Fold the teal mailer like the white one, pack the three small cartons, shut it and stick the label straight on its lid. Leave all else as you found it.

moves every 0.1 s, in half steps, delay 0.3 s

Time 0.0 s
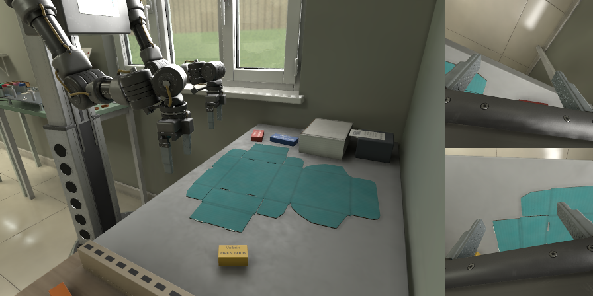C524 R469583414500600499527501596110e403537448 L493590520500600500527500596110e430539565

hold
R502498501
R509494501498496496500
R524486503495490490500
R542476505490482482500
R562464510487474475500
R577452520483466471500
R590438533480456464500
R601424549477448457500
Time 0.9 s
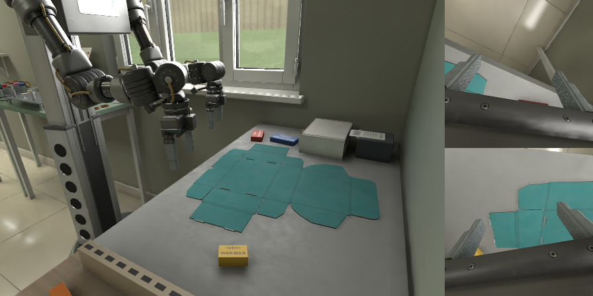C524 R474580415506600496521502598110e403537448 L493590520500600500527500596110e430539565

R608408565473438453500
R605402582470432453500
R596404595468426457500
R584414599464424463500
R568426599461422469500
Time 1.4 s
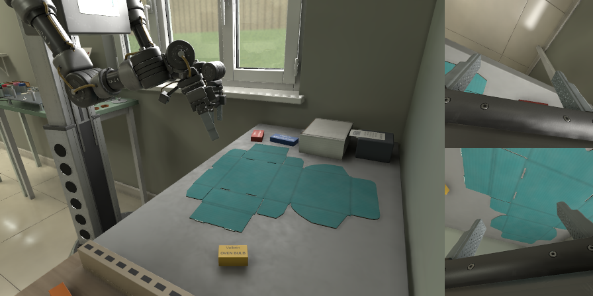C524 R496564424540591488485519597110e405535446 L493590520500600500527500596110e430539565

R552444598458420474500
R535460599455418477500e521466443
R518478600453416480500e521460436
R496500597453414485500e518458433
R475524593452412489500e514456436
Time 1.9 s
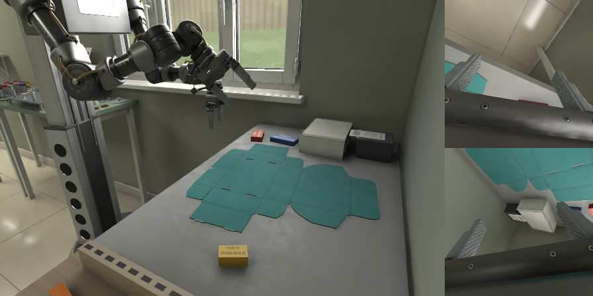C524 R515545448569572500442556560110e410530437 L493590520500600500527500596110e430539565

R453546579455412493500e511454434
R432566564454410498500e509450433
R414580550456410503500e510448438
R407584548459410505500e520446453
R406578557462408507500e536444476
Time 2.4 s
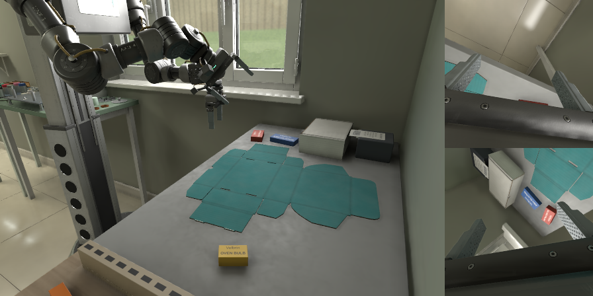C524 R513547472569568524433573484110e414520422 L493590520500600500527500596110e430539565

R413568561462406507500e557440500
R417560557461404509500e568436519
R422556539461410509500e571436530
R425552519461414509500e571436537
R430548494460420511500e568436542
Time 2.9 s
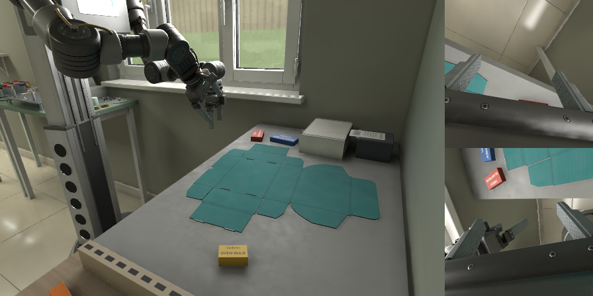C524 R491566485539582541471554421110e421507413 L493590520500600500527500596110e430539565

R442540471460428511500e563436546
R451532451459432512500e556434547
R462524432459438512500e550436548
R475512419461446513500e544438546
R487502412461452513500e538440545
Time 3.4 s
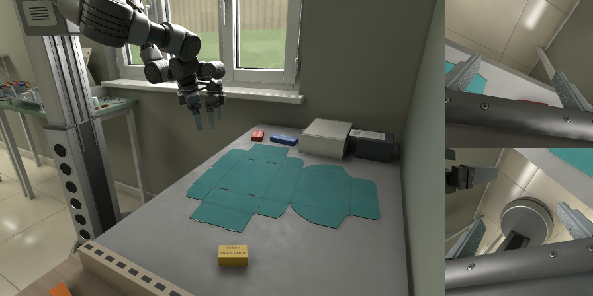C524 R474578488506596527532524408110e437492422 L493590520500600500527500596110e430539565

R495492405462458512500e533444542
R501482407465464511500e526450535
R507476410468470510500e522452533
R510472419470476510500e519458533
R512470427474480507500e517464529
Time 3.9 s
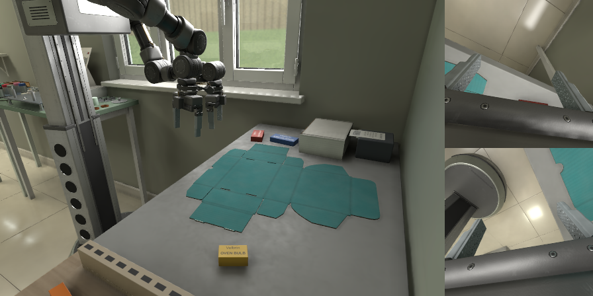C524 R468581468489599493569502428110e447477432 L493590520500600500527500596110e430539565

R512470439479484508500e511468524
R510474450482488506500e508478517
R507478462486492503500e506482513
R506486475492494502500
R503492488496496502500
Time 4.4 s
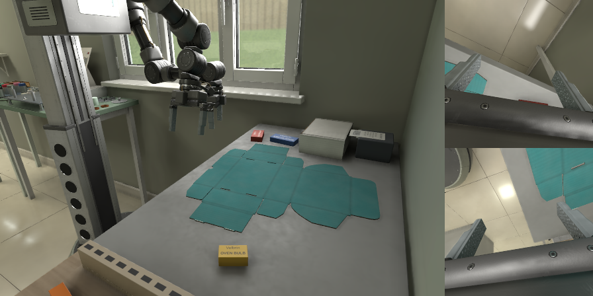C524 R471574448486593467583493445110e451466439 L493590520500600500527500596110e430539565

hold
hold
hold
B501500497
B504500489
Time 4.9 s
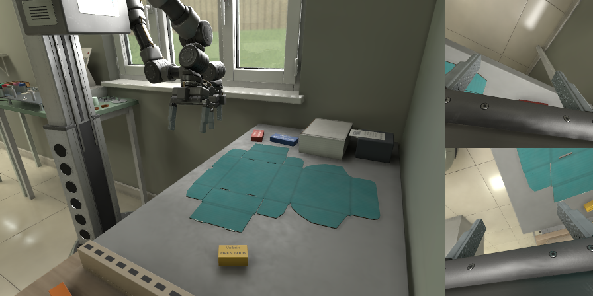C524 R472570442485591461586492449110e452464441 L493590520500600500527500596110e430539565

B508500476
R499502497 B512500463
L501500494 B515499451
B518499441
R498500496 B521499433
L498500499 B524498428
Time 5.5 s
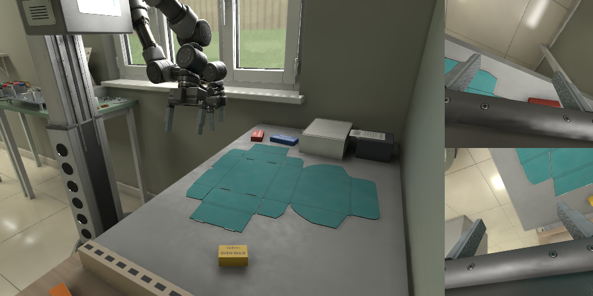C524 R469570436483591461582491444110e449464435 L495590512500600500533500594110e434539560

B525498422
R501502498500502500500 B526498421
R499502497 B526498421
R498500499 B525498423
B523498428
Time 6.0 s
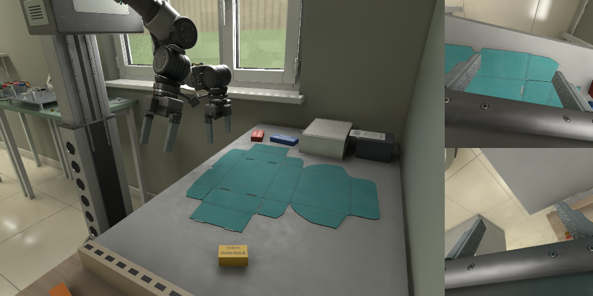C524 R452570408474591467566492425110e433464411 L497590475500600500555500583110e450539537

B521498434
B519499442
R501498503 B515499453
B512499464
B508499475
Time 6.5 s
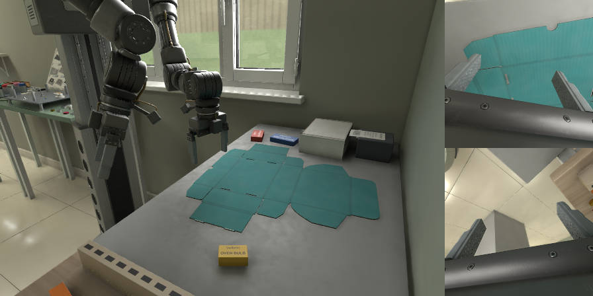C524 R427571382466591475543492410110e410464391 L488590435500600500576500565110e460539508

R502498504 L502498504 B504500488
R503498502498498499500 B503500502
R502498504 L501498506 B508500516
B516500531
R507502497 L506504499 B523500545
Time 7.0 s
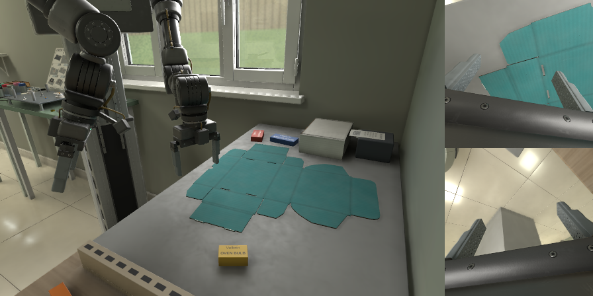C524 R415571373463591480532492406110e399464385 L482590419500600500583500556110e462539494

B529501557
L506504499 B534502568
R505500503 B538502574
L501498506 B540503578
B541503580
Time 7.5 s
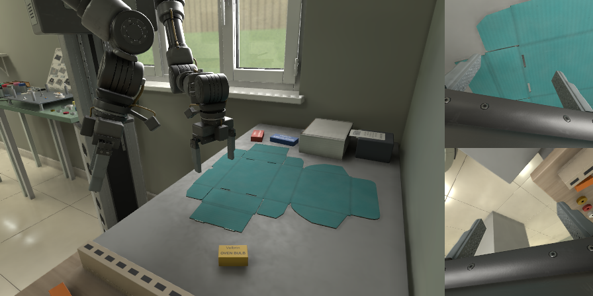C524 R436570371467591475543491410110e419464380 L497590424500600500576500565110e469539496

B540503579
R500500500 B539503576
B536503569
B531502559
B526502548
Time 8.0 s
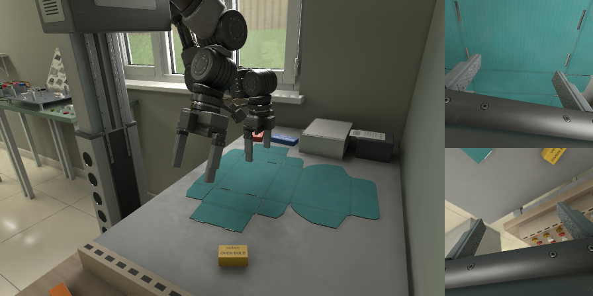C524 R487571374475591467566491425110e467464378 L531590442500600500555500583110e483539504

R494498499500500500500 L496498500 B518501535
B511501521
L495498497
R492498497
hold
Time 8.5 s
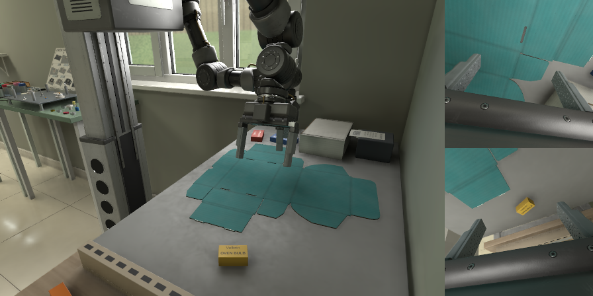C524 R522571385481591462580491440110e502464385 L552591461500600500537500593110e492539511

hold
L503500499
hold
hold
hold
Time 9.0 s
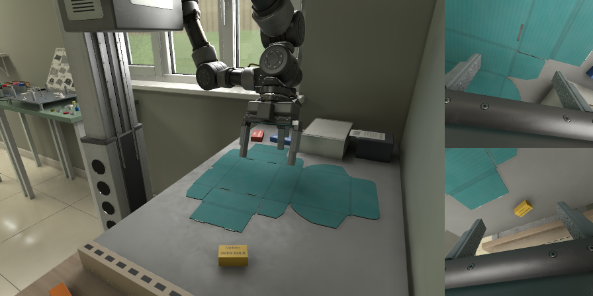C524 R523570386482591462580491441110e504464386 L552590461500600500536500593110e493539512

B500500500
L503498499501502498500
L513492494499508494500
L527480486498520487500
L542464474499534478500
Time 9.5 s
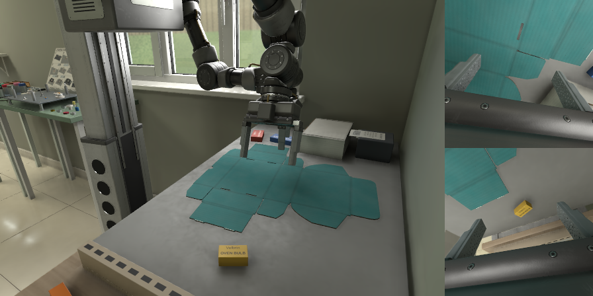C524 R523571386482591462580491441110e504464386 L552590461500600500536500593110e493539512

L557448462500550469500
L565432449503564462500
L569418439505576454500
L568404429509588447500
L559398421516600444500
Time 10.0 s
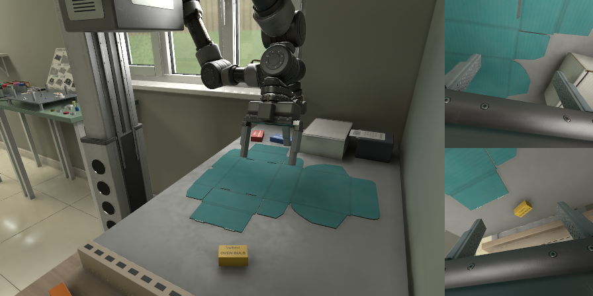C524 R523571386482591462580491441110e504464386 L560584457514599498555494583110e498537512

L542394413524610439500
L522400412535618437500
L500412417544626433500e581442525
L483426417554634432500e580434519
L473444415558638433500e577424508
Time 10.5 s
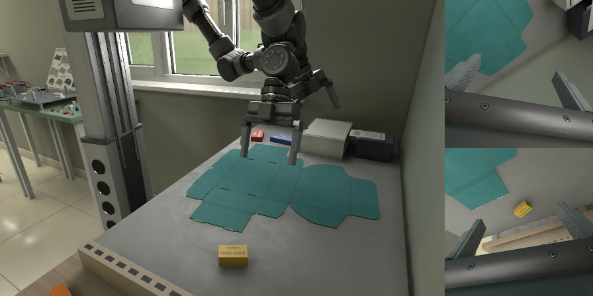C524 R523571386482591462580491441110e504464386 L575561439550585483586454519110e515529516

L469462422561634436500e574414494
L467480439567632438500e569408491
L470496465571630438500e565402491
L478510498574626442500e560398495
L487522529576622446500e554392496
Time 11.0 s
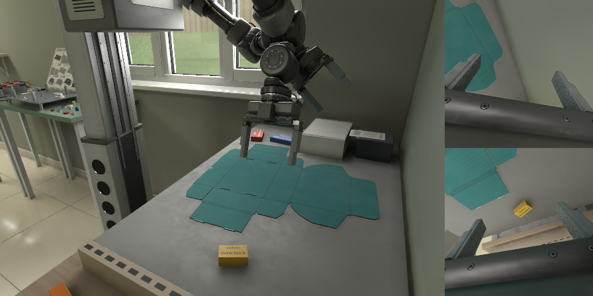C524 R523571386482591462580491441110e504464386 L572544418557567453512436424110e535511519

L484538552579618453500e543392487
L462560557579610464500e526406462
L438576554578596478500e504428432
L437578560574584483500e493438420
L457564570571572485500e486442421
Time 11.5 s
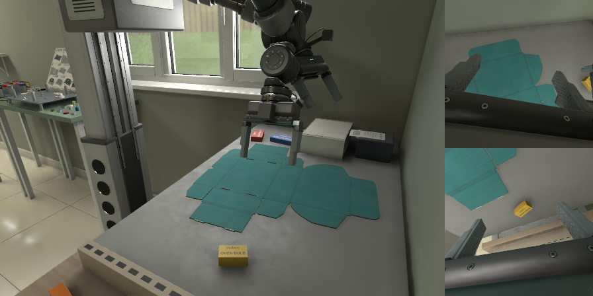C524 R523571386482591462580491441110e504464386 L566547419536578449414505449110e549486517

L483548584568562486500e483444426
L505528590565554486500e480450433
L523510592562546487500e476454436
L533494587557538488500e477458443
L539482578551532489500e478462451
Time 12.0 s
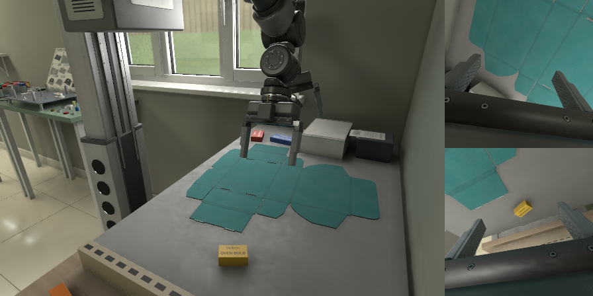C524 R523571385482591462580491441110e504464386 L555564435525596484408528529110e548470500

L539476566544524490500e479468458
L536472555539518491500e481474467
L532472543530514493500e483478471
L524478534523510493500
L518484521515506495500
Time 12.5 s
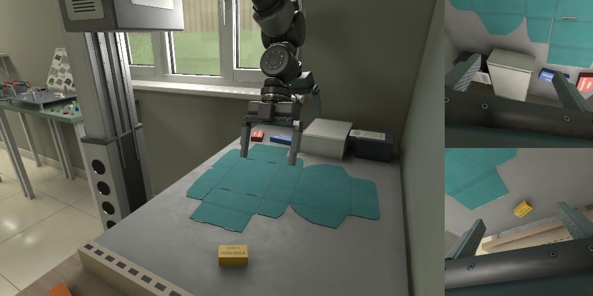C524 R523571386482591462580491441110e504464386 L563563456535592520427513566110e543460488

L506492509
L503496502
hold
hold
R500516500503522488460 L496518510483476497460
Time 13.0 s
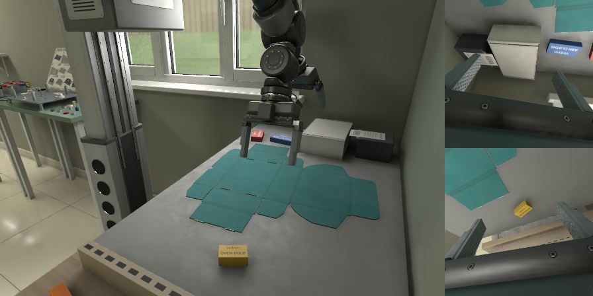C524 R523571386482591462580491441110e504464386 L569558464541585533433504574110e540457484

R497536501506548475460 L493540522467448496460
R496558500512576465460 L491562534452418494460
R500568500515592460460e448570421 L491576537447400495460
R499576497519602462460 L492584540444388498460
R499578497521604466460 L493584538448384503460
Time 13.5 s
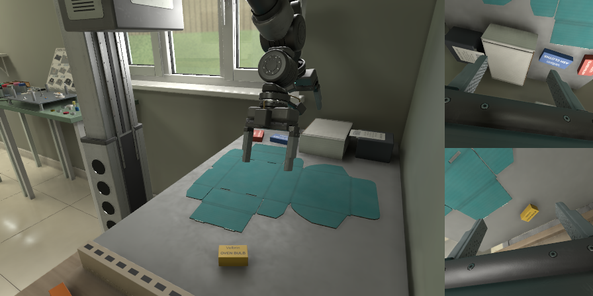C524 R523575386485593468565485426099e502466382 L568563466536589529418515555084e543459488

R499576497524606473460 L492586532454380506460
R498574499524600477460 L493588526459380510466
R499562497518570486464 L497592517465380514500
R499548497510536492500 L499590509472386518500
R503524502 L499576502483424513500
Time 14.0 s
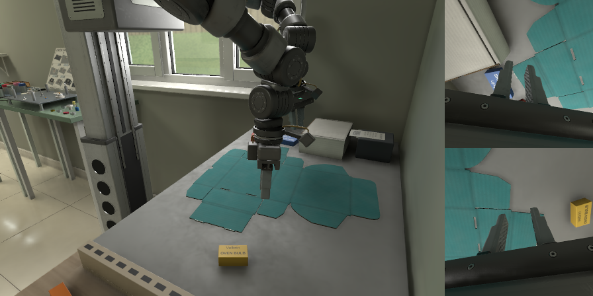C524 R523594386496600493480492402029e488484365 L566584475514598512412518455012e551476512

R499510502 L501554503492470505500
L500530500
hold
hold
L498498499500500500500
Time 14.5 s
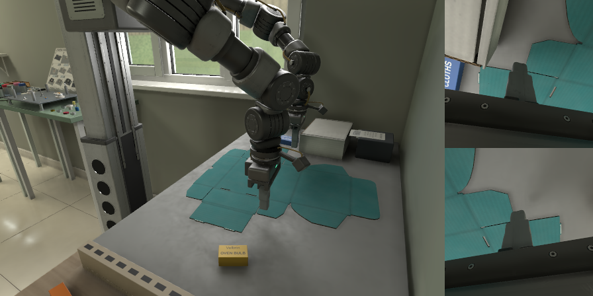C524 R523602385500600500457500410000e482493363 L566602477500600500458500409000e546494521

hold
L500500500
R502514501 L501514498
R501540498 L502540497
R500552500 L499552497
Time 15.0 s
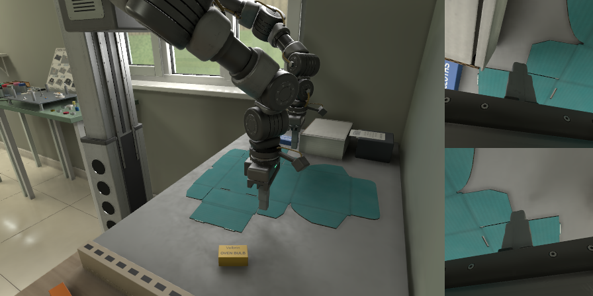C524 R522602385500600500457500410000e482493363 L566602477500600500457500410000e546495521

R500542500 L499540497
R504520505 L500520493
R504508509 L495508490
R505502510 L492506486
hold
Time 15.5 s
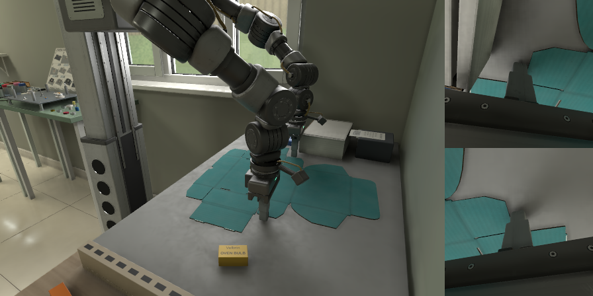C524 R523611385500600500457500410000e482498367 L566611476500600500457500410000e541500516

hold
R503502499503502499500
hold
hold
L493498489
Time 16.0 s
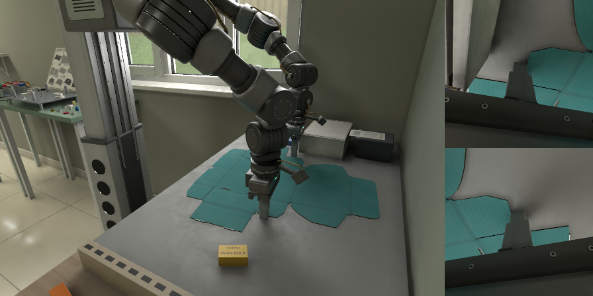C524 R523611387500600499457499410000e483499369 L566610476501600501458501409000e541501514

L493490489
R502502501 L495478490
L496470488
L493464484496502502500
L490458478493502503500
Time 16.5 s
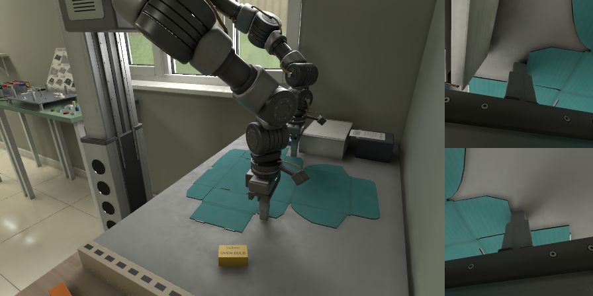C524 R523611386500600500456500410000e483499369 L566610476500600501457501410000e541500514

L486454470490500505500
L482456461486500508500
L474464446480500509500
L469474436476502511500
L463492427475500513500e498504496
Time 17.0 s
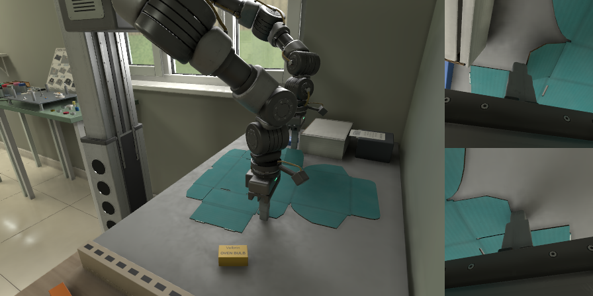C524 R523611386500600500456500410000e483499369 L564600472499600497457497410000e545495519

L467506428476500511500
L467526432482500510500
L471540437487500506500
L477550450
L483554463497500501500
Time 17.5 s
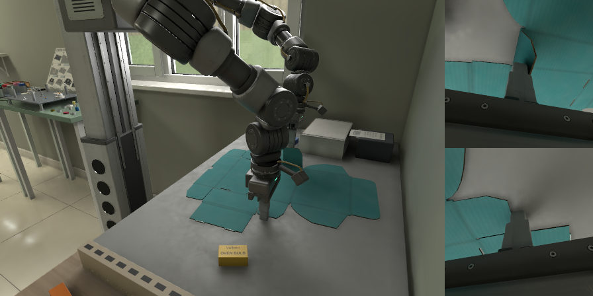C524 R523611386500600500456500410000e482499369 L557597457490597479458477412000e546494519

L489544479
R502502504 L495532490
R503502507 L499518497
R505500510
R505496510 L500514500
